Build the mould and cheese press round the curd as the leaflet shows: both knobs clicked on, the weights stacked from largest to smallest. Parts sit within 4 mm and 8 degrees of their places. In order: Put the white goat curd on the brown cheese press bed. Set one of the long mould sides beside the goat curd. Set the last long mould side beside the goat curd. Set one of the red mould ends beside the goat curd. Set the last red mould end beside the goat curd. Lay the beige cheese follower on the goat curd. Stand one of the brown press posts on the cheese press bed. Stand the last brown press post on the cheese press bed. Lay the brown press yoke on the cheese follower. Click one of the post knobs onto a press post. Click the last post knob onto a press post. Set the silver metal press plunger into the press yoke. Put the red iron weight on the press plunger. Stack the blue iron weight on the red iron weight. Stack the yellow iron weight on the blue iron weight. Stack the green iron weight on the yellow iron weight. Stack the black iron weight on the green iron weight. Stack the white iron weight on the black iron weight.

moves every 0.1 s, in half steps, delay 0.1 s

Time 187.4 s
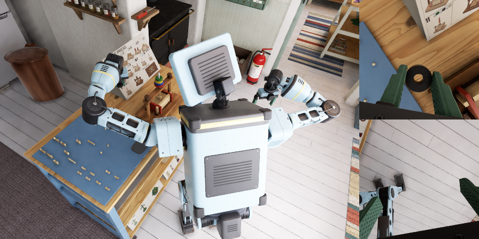C549 R636739487500600500598500520110e696702444 L425716502492595530596500527034e418672412

L594448508e526462531
L593448510
L593448510
L595446510
L593448510
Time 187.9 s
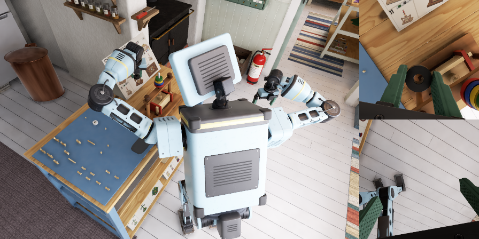C549 R636739487500600500598500520110e696702444 L450702505492595530596500527034e427660420

L589448509
L579454507
L567466506
L553490506e525486522
L541510504
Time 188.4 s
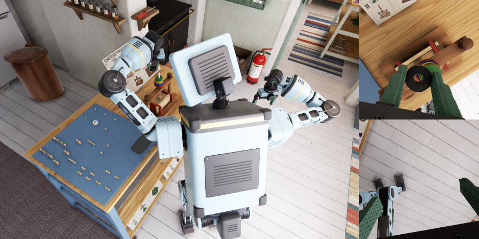C549 R636739487500600500598500520110e696702444 L472690508492595530596499527034e438650427

L522522503
L510520501
L502512501
L500504500
hold
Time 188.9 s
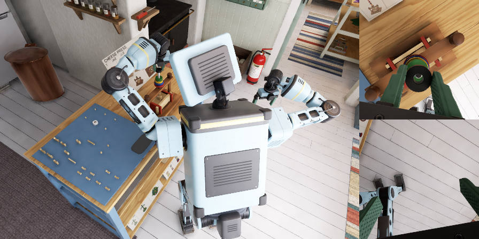C549 R636739487500600500598500520110e696702444 L476694508492595530596499526034e438651429

hold
L499510502499500498500
L499522502
L498532501
L498534499
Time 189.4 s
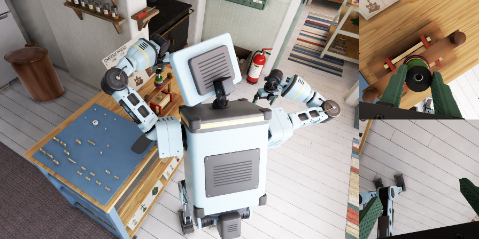C549 R636739487500600500598500520110e696702444 L476698509494595529596498527034e437652429

L499538498
L497538497
L498524499
hold
hold
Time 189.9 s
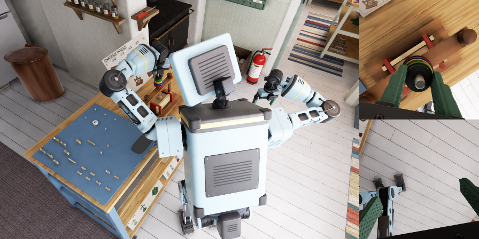C549 R636739487500600500598500520110e696702444 L476706508493595529596498526034e436654429

L500500500
L500500500500500500514
hold
hold
hold
hold
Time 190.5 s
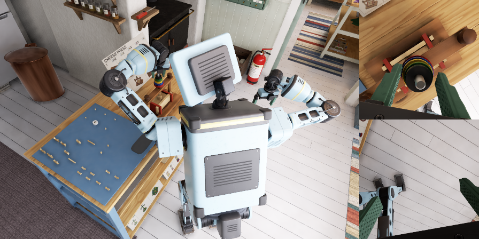C549 R636739487500600500598500520110e696702444 L476706508493595529596498526048e436654429

hold
hold
hold
hold
L500476500
L498450499
